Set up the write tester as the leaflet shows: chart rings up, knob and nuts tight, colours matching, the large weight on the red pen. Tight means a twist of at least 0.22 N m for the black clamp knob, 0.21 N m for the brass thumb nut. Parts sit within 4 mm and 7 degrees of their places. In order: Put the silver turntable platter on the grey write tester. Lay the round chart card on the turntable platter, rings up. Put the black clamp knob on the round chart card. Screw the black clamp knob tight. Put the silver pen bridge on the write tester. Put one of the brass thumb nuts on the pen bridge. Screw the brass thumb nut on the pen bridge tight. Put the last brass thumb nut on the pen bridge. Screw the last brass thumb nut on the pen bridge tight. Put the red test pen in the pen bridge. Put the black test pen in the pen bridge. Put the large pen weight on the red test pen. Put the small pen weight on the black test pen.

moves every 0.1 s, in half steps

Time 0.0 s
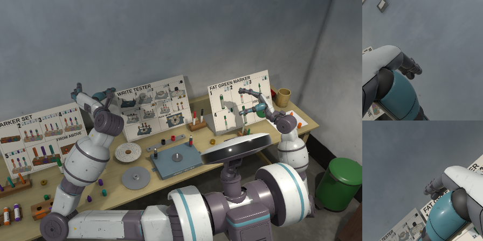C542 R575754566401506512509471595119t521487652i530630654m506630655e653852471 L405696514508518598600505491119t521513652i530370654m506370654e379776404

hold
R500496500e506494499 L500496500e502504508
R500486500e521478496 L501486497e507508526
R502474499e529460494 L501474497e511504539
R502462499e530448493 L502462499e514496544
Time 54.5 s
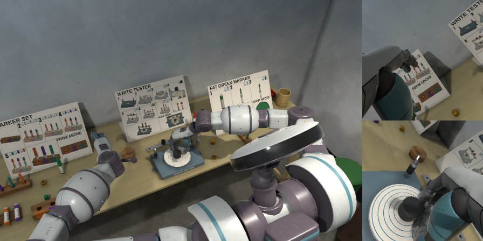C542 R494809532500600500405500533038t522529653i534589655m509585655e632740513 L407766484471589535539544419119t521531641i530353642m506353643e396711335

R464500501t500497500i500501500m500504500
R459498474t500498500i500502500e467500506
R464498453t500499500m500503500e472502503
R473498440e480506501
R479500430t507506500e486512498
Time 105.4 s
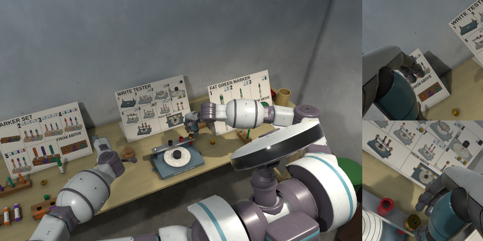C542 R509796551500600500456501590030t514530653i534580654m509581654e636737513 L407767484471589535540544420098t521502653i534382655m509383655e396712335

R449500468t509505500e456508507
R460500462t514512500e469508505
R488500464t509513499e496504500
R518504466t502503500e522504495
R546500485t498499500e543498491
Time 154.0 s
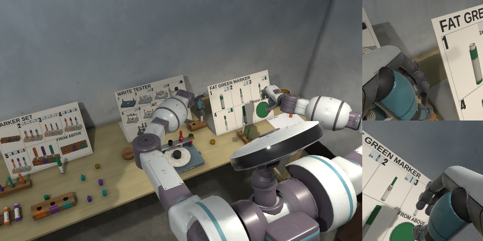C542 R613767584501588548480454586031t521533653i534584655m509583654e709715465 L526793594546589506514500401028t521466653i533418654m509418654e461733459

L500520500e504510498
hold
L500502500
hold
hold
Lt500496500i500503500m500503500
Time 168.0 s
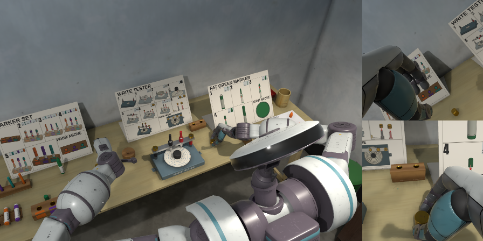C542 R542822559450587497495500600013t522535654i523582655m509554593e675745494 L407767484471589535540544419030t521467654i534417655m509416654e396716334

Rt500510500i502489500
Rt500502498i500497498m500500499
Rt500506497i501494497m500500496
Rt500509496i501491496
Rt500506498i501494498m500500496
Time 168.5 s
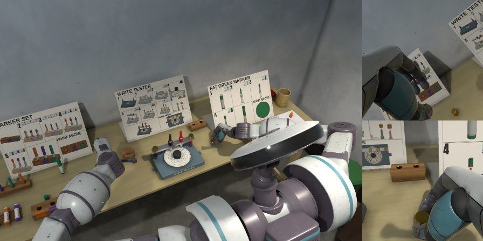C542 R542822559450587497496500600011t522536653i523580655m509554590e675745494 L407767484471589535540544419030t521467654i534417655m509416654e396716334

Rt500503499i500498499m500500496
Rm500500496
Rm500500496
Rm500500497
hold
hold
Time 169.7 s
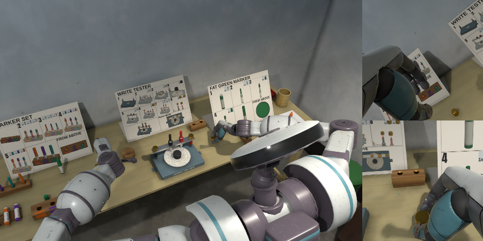C542 R542814559450587498496500600012t521535653i523581654m509554584e676741494 L407767484471589535540544419030t521467654i534417655m509416654e396716334

R500396500t501505499i501495499m500501498
R497384499t501506499i501494499m500501497e511454503
R491384496t501507499i501493499e506450508
R477394491500496500500t501508498i501492498m500500498
R460416485499492498500t501509498i501491498m500500498
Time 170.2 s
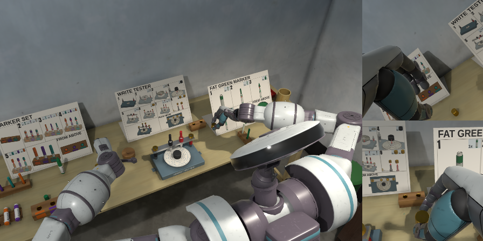C542 R540787559450587498495500600012t522536653i523581655m509555580e678731495 L407767484471589535540544419030t521467654i534417655m509416654e396716334

R452440482497490499500
R458466484498492501500t501509498i501491498
R469482489500494500500
R479490491500496500500
R470488486500494500500e480494513
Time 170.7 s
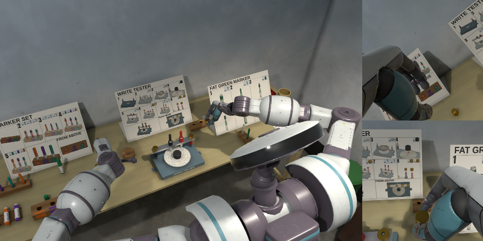C542 R531778555451587494489500599011t522536653i523580655m509555579e673730499 L407767484471589535540544419030t521467654i534417655m509416654e396716334

R450486479500492500500e467496519
R426480471500488500500e450498529
R408482462500484500500e434504534
R404484460500484500500e430504534
R411488463500486500500e433506531
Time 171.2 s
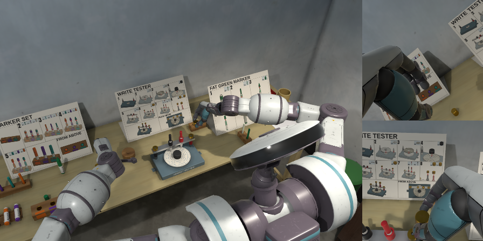C542 R513774547452587489478501598011t522536653i523580655m509555579e659730506 L407767484471589535540544419030t521467654i534417655m509416654e396716334

R431492473500490500500e449504522
R457496482500492500500
R477496490
hold
hold
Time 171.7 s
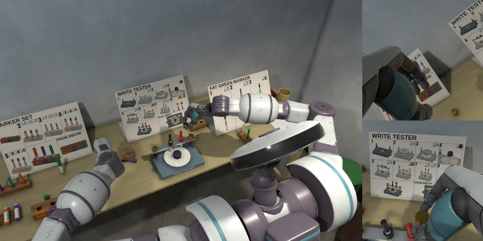C542 R502773542453587486472501596011t522536653i523580655m509555579e651730510 L407767484471589535540544419030t521467654i534417655m509416654e396716334

hold
R499500498
R496502497
R494504497
R492506497
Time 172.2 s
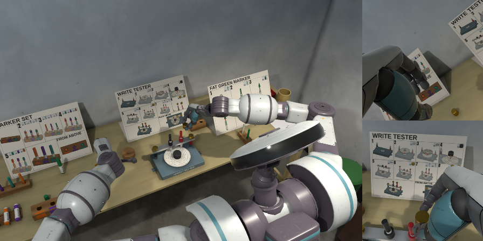C542 R501774542453587486472501596011t522536653i523580655m509555579e650731510 L407767484471589535540544419030t521467654i534417655m509416654e396716334

R492506497
R491506496
R491506496
R491506496
R491506496
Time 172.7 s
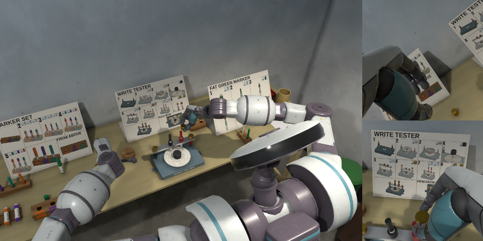C542 R499776541453587486472501596011t522536653i523580655m509555579e648732510 L407767484471589535540544419030t521467654i534417655m509416654e396716334

R492506497499500503500
R492506497
R494506497
R493506495
R491506496
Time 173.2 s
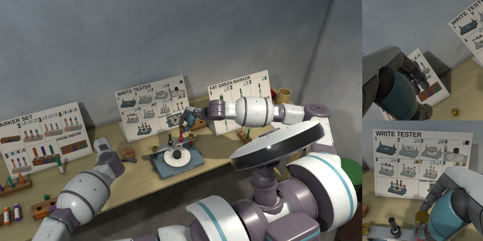C542 R497777540452586485472501596011t522536653i523580655m509555579e647734511 L407767484471589535540544419030t521467654i534417655m509416654e396716334

R492508497
R495510498
R499510498
R500510500
R500510500
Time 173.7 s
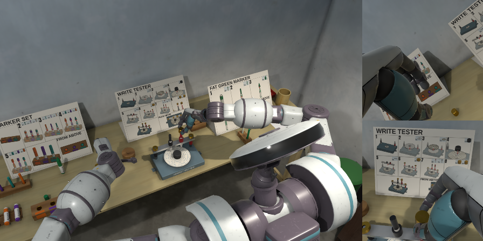C542 R496780539452586485472501596011t522536653i523580655m509555579e646735511 L407767484471589535540544419030t521467654i534417655m509416654e396716334

R500510500e498496501
R500510500
R501508502
R500508500
R500502500
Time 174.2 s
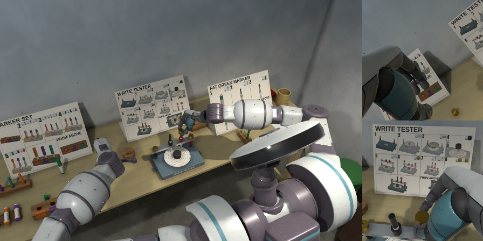C542 R496782540451586485472501596011t522536653i523580655m509555579e645735511 L407767484471589535540544419030t521467654i534417655m509416654e396716334

hold
hold
Lt500502500i500498500m500501500
Lt500511502i498486503m499511493
Lt500527502i497470502m498523473
Lt500538500i492465500m499525455
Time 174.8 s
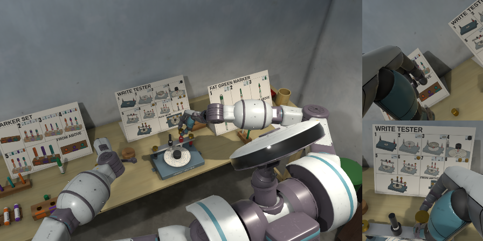C542 R496782539452586485472501596011t522536653i523580655m509555579e646735511 L407767484471589535540544419048t521484656i531396658m508435637e396716334

Lt500536497i491470496m499515452
Li493481496m501506466
Li495491497m501501485
Lt500504499m501502494
hold
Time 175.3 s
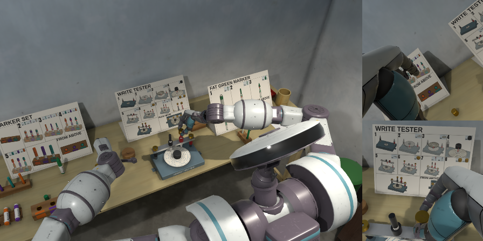C542 R496782539452586485472501596011t522536653i523580655m509555579e646735511 L407767484471589535540544419086t521514652i522370653m508445594e396716334

Rt502509498
R500502500t502508498i501493498 Lt501494502i500508502m500500499
Rt500503499i500497499 L493500504501500497500t501490501i500512502
R500500500t499500500i500501500 L482500509500498491500t500489501i500514501
R500492500t499499500 L463502519498498483500t500489500i500511500
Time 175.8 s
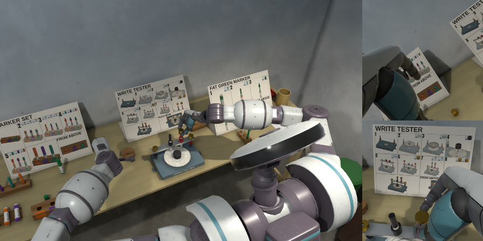C542 R496782539452586485472501596013t522535653i523582655m509555579e646736511 L405767485475590534542542420068t522503653i522384654m508446593e396715334

R500480500t500499500i500501500 L445504529498496474500t500490500i500510500e498490513
R501458502t500499500 L431508536498496465500t500489500i500510500e497488520
R505440502501500497500t500497500i499503500 L423510538497496461500t500489500i500511500e496488527
R530440509511502492500t500493500i499506500m500499503 L424514535497498461500t500489500i500511500
R558454515522502486500t500493500i499507500m500500507 L428516535497498461500t500489500i500511500
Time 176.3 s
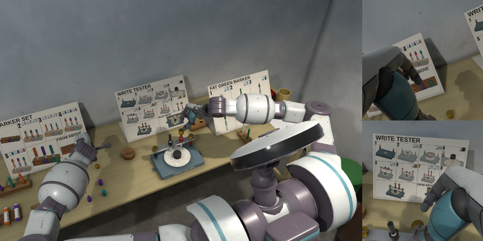C542 R500771541454588490473497596020t521530653i522586655m509555580e647731511 L388770494503595531554524420044t522487653i522400654m508446593e395713340

R578466520530502484500m500500507e552468484 L441514529499498464500t500490500i500511500
R584476522532504483500t500497500m500500508e556470482 L456512523501498472500t500491500i501511500
R587484524534504482500m500500507e559476478 L473508514501498484500t500491500i500504500
R589490523533504481500m500499506e558484477 L483510507499500489500t499491500i500504500
R593486526531502482500m499500503e561486470 L481510510500500487500t500500499i500503500
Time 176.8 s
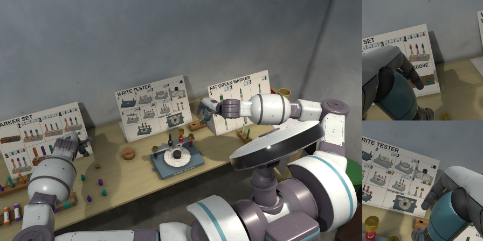C542 R522765548468593518474473593025t521526653i522590655m509554592e661724506 L380773499522593530558513420024t521473653i522411655m508446593e395713346

R598492528528502481500e566486466 L471520513500500482500t501493498i502513498m500500497
R600496531525502483500m500500501e570486461 L462542518499500476500t500499500i500501500m500499500
R598500532520500483500e574488457 L460562519499500473500t500497501i500499501m500500501
R598506532518498484500e576490451 L468574517501500479500t500499500i500500501m500500501
R598506532515496485500e576486447 L481574510501498488500t500490498i501511498m500500497
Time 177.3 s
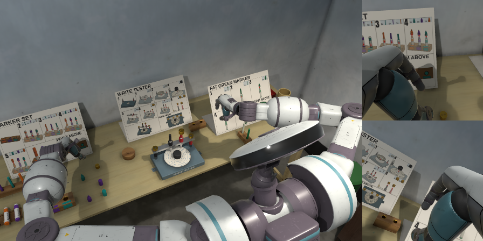C542 R548765557482591537468459586025t521526653i522590655m509554593e679721496 L373786503539587530560501420019t522470653i523416655m509446593e395718355

R602510530511496487500e574486443 L492570502t500499500i500499500m500500501
R602508530510496488500 L499564498m500500501
R589510528508496489500 L502562499
R574508525507498492500 L500562500i499497500
R550508517505498493500 L498554501500500500500
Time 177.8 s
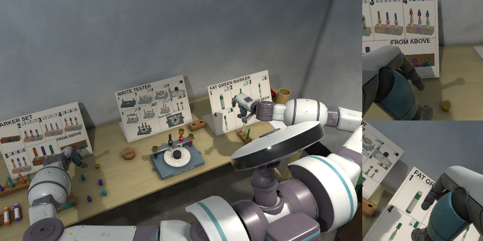C542 R570767564489589543462456581025t521526653i522590655m509554593e695719483 L372802503540587530560500420019t522469653i523414655m509446593e395725359

R531504511 L498540501
R513502504 L500520500
hold
R502500499
hold
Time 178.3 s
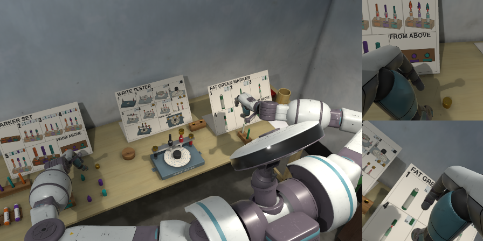C542 R573767565490589544461456581025t521526653i522590655m509554593e698718480 L372806503540587530560500420020t522470653i522414655m509446593e396727360

hold
L505504506
L514508513
L528516528
L540524538e503502537
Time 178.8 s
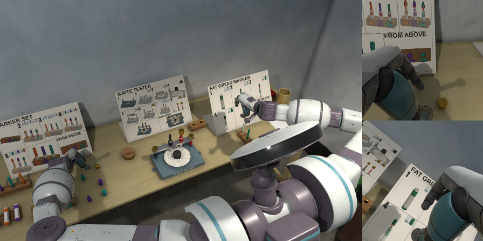C542 R573767565490589544461456581025t521526653i522590655m509554593e698718480 L376808507540587530560500420020t522470653i522414655m509446593e396727362

L547532543e505504540
L544536540e506510542
L530544527499500498500e507518535
L515546515e507520526
L505542504e506518515
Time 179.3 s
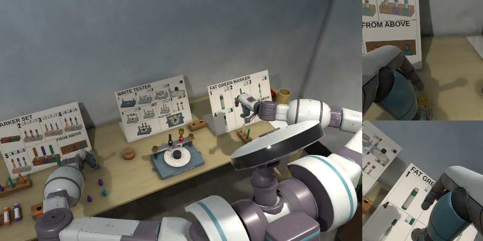C542 R573767565490589544461456581025t521526653i522590655m509554593e698718480 L384818514541586530560499420020t522470653i522414655m509446593e397730371

L503530501
L500516500
L500506500
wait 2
Lt500498500i500501500
Lt500495500i501504500
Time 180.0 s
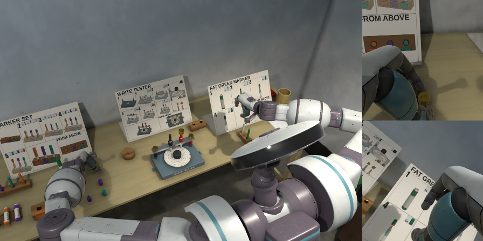C542 R573767565490589544461456581025t521526653i522590655m509554593e698718480 L384821514541586530560499420019t522469653i522414655m509446593e398732372

Lt500491500i501508500
Lt499489500i501510500
Lt499496500i500506500
Lt500497499i500503499m500500499
Lt501494498i501506498m500501496
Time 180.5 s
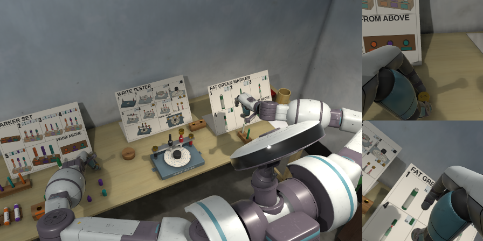C542 R573767565490589544461456581025t521526653i522590655m509554593e698718480 L384821514541586530560499420008t521462653i523422655m509445592e398732372

Lt501496498i501504498
Lt500496499i500504499m500500496
Lm500500496
Lm500500496
L500490500m500500496
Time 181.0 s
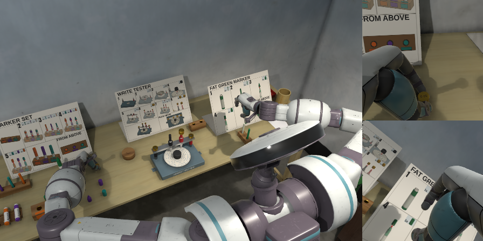C542 R573767565490589544461456581025t521526653i522590655m509554593e698718480 L384821514541586530560499420007t522461653i523422654m509446586e398732372

L500476500
L500452500
L500430500
L503408501t501495499m500499499e492458480
L508392503t501496499e491452482
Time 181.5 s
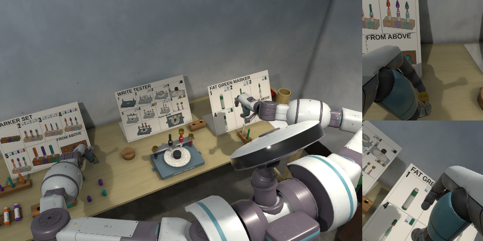C542 R573767565490589544461456581025t521526653i522590655m509554593e698718480 L384805514540586530560500420007t522461653i523422654m509445583e396727369

L521390505500502500500t501495499e492454481
L535394506i501505499m500500499e494458480
L557406511t500493499i501507499m500500498e496462488
L573420514t500492498i501508498m500500497e497466495
L578442516t500491498i501509498m500499497e499476503
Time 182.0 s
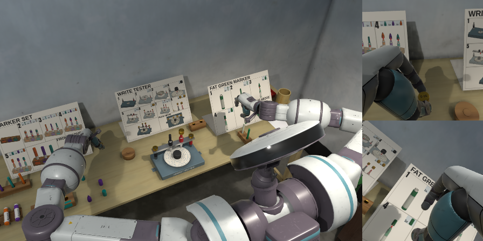C542 R573767565490589544461456581025t521526653i522590655m509554593e698718480 L397781516540587530560500420007t522461653i523422655m509445581e395716365

L573462514t501490497e500484504
L553476511i501509497
L535488506t501489497i502510497m500500499
L527494504
L530492505t501493498i501507498
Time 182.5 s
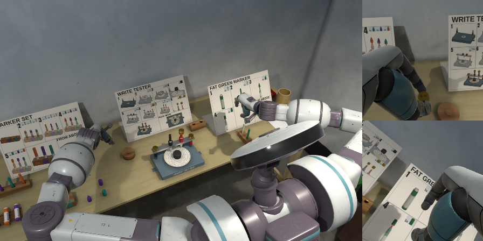C542 R573767565490589544461456581025t521526653i522590655m509554593e698718480 L408777518540587530560500420007t522460653i524422655m509444579e395714366

L552488509t500496499i500504499
L574484513500502500500m500501502e502492517
L597484517m500501503e503490523
L607484519e505494536
L612486520e506498537
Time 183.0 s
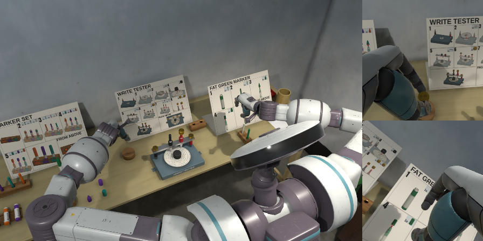C542 R573768565490589544461456581025t521526653i522590655m509554593e698718480 L430773522540587529559500419007t522461653i523422655m509445581e396712372

L611490518t501494499i501506499e508500545
L612494520t501493499i501507499e510502549
L612502520499502498500t501492498i501508498m500499499e513506554
L612500520t501494498m500499498e515506560
L611504518i501506498e517506563
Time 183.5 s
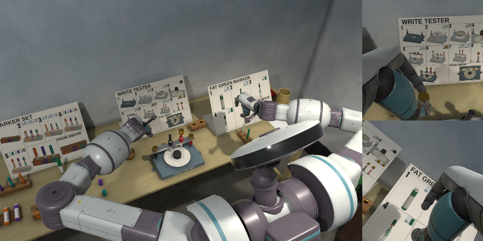C542 R573768565490589544461456581025t521526653i522590655m509554593e698718480 L458772526541586529559499419007t522461653i523423655m509444580e399713385

L603506516t501496499i501505499e518510560
L588500517t500495499m500501501e520508555
L564500510500502500500m500501502e513504538
L539502506t500494499e509500525
L517502502e504502512
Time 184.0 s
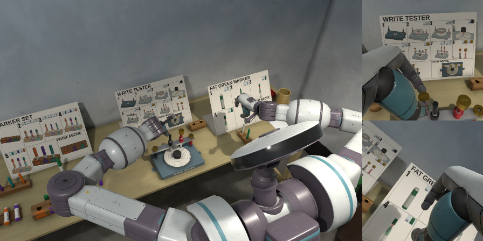C542 R573768565490589544461456581025t521526653i522590655m509554593e698718480 L475773529541587528558499419007t522461653i524422655m509445581e403715397

Lt500495499m500500501
hold
Lt501495499
hold
L503502501
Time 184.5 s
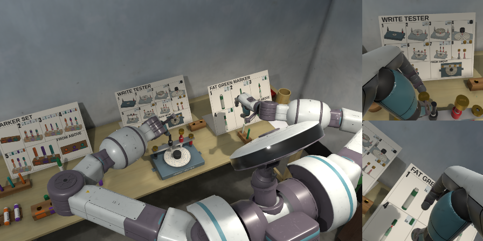C542 R573767565490589544461456581025t521526653i522590655m509554593e698718480 L476773529541587529558499419007t522461653i524422655m509445582e403715397

L504504503
L506506503
L507506505
L509506504
L507506505
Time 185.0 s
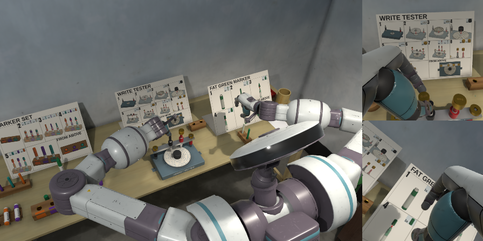C542 R573767565490589544461456581025t521526653i522590655m509554593e698718480 L478775530541587528558499419007t522461653i524422655m509445582e404716399

L507506505501500502500
L507506505
L507506505
L506508503
L508508503
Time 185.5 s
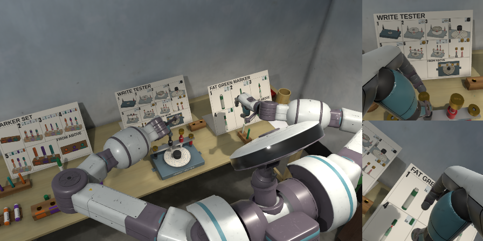C542 R573767565490589544461456581025t521526653i522590655m509554593e698718480 L479776532541587529558500419007t522461653i524422655m509445582e404717401

L509508504
L507506505
L506506503
L504508503
L503510501
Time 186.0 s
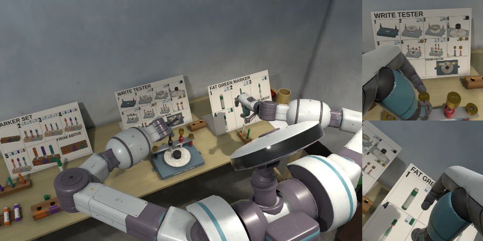C542 R573767565490589544461456581025t521526653i522590655m509554593e698718480 L481778533541587529558500419007t522461653i524422655m509445582e405719403

L500512500
L500510500e501496502
L500510500e501496502
L502510499
L502512499498500501500
